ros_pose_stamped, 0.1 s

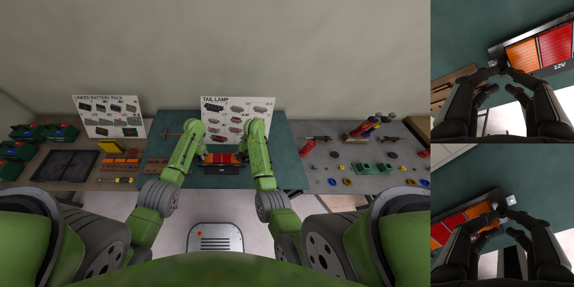R 490 -162 72, -5 2 -100, -39 -92 0, 12, tips 18 -14 147, 18 14 146, -18 14 147, -18 -14 146. L 493 94 71, -5 2 -100, -41 -91 0, 11, tips 18 14 147, 18 -13 146, -18 -13 146, -18 13 147. Base. Head 0 57. Camera 104 0 820, 54 0 -84, 0 -100 0
right_pose: {position: {x: 0.4903, y: -0.1622, z: 0.0716}, orientation: {x: -0.980, y: 0.196, z: 0.026, w: 0.006}}
right_gripper: {position: 0.0125}
right_thumb: {thumb_x: 0.0182, thumb_y: -0.0142, thumb_z: 0.1468}
right_index: {index_x: 0.0184, index_y: 0.0143, index_z: 0.1465}
right_middle: {middle_x: -0.0184, middle_y: 0.0142, middle_z: 0.1466}
right_ring: {ring_x: -0.0184, ring_y: -0.0142, ring_z: 0.1464}
left_pose: {position: {x: 0.4927, y: 0.0940, z: 0.0708}, orientation: {x: -0.977, y: 0.210, z: 0.026, w: 0.005}}
left_gripper: {position: 0.0112}
left_thumb: {thumb_x: 0.0180, thumb_y: 0.0138, thumb_z: 0.1469}
left_index: {index_x: 0.0184, index_y: -0.0134, index_z: 0.1464}
left_middle: {middle_x: -0.0184, middle_y: -0.0134, middle_z: 0.1464}
left_ring: {ring_x: -0.0184, ring_y: 0.0134, ring_z: 0.1466}
base: {forward: 0.0000, left: 0.0000, turn_left: 0.000}
head: {pan: -0.001, tilt: 0.993}

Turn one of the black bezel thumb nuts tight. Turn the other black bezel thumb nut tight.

right_pose: {position: {x: 0.4892, y: -0.1707, z: 0.0709}, orientation: {x: -0.998, y: -0.060, z: 0.027, w: -0.001}}
right_gripper: {position: 0.0128}
right_thumb: {thumb_x: 0.0182, thumb_y: -0.0144, thumb_z: 0.1469}
right_index: {index_x: 0.0184, index_y: 0.0146, index_z: 0.1471}
right_middle: {middle_x: -0.0184, middle_y: 0.0142, middle_z: 0.1465}
right_ring: {ring_x: -0.0184, ring_y: -0.0148, ring_z: 0.1468}
left_pose: {position: {x: 0.4916, y: 0.0854, z: 0.0711}, orientation: {x: -0.999, y: -0.046, z: 0.027, w: -0.002}}
left_gripper: {position: 0.0115}
left_thumb: {thumb_x: 0.0179, thumb_y: 0.0139, thumb_z: 0.1469}
left_index: {index_x: 0.0184, index_y: -0.0133, index_z: 0.1468}
left_middle: {middle_x: -0.0184, middle_y: -0.0131, middle_z: 0.1466}
left_ring: {ring_x: -0.0184, ring_y: 0.0137, ring_z: 0.1467}
base: {forward: -0.0001, left: -0.0001, turn_left: 0.000}
head: {pan: 0.000, tilt: 0.991}
